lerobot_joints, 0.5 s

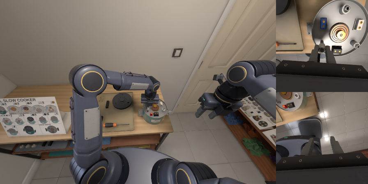R joints -6 -15 5 106 -18 92 11, 282 -264 1222, 0 0 -100, 0 -100 0, 48. L joints -29 41 9 93 -25 61 55, 427 -27 1031, 0 0 -100, 7 -100 0, 20. Torso joints 579. Base. Camera 51 8 1592, 67 8 -74, 11 -99 0
{"right_j1.pos": -5.9, "right_j2.pos": -14.7, "right_j3.pos": 5.3, "right_j4.pos": 106.3, "right_j5.pos": -18.3, "right_j6.pos": 92.2, "right_j7.pos": 10.9, "right_grip.pos": 43, "left_j1.pos": -28.8, "left_j2.pos": 41.2, "left_j3.pos": 8.8, "left_j4.pos": 93.0, "left_j5.pos": -25.0, "left_j6.pos": 60.9, "left_j7.pos": 55.4, "left_grip.pos": 18, "t1.pos": 579.3, "forward.pos": 0.0, "left.pos": 0.0, "turn_left.pos": 0.0}

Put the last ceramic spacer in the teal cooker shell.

{"right_j1.pos": -5.9, "right_j2.pos": -14.7, "right_j3.pos": 5.3, "right_j4.pos": 106.3, "right_j5.pos": -18.3, "right_j6.pos": 92.2, "right_j7.pos": 10.9, "right_grip.pos": 43, "left_j1.pos": -28.6, "left_j2.pos": 42.2, "left_j3.pos": 8.3, "left_j4.pos": 93.9, "left_j5.pos": -25.5, "left_j6.pos": 59.0, "left_j7.pos": 55.8, "left_grip.pos": 9, "t1.pos": 579.3, "forward.pos": 0.0, "left.pos": -0.2, "turn_left.pos": 0.0}
